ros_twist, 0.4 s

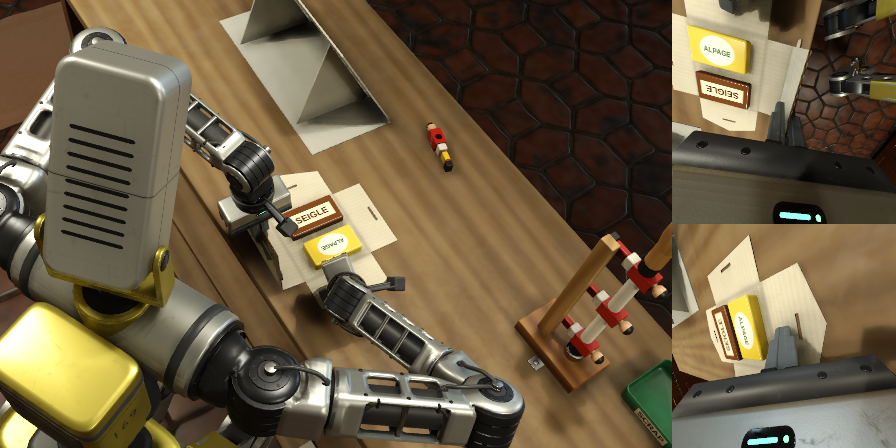R 398 -166 17, 54 27 -80, -40 -75 -52, 0. L 347 -14 106, 9 -5 -99, -87 48 -11, 2. Base. Camera -257 -406 1284, 50 21 -84, 52 -85 10

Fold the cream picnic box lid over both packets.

right_twist: {linear: {x: 0.000, y: 0.000, z: 0.000}, angular: {x: 0.00, y: 0.00, z: 0.00}}
right_gripper: {position: 0.000}
left_twist: {linear: {x: 0.031, y: -0.015, z: 0.040}, angular: {x: 0.09, y: 0.17, z: 0.00}}
left_gripper: {position: 0.001}
cmd_vel: {linear: {x: 0.000, y: 0.000}, angular: {z: 0.000}}
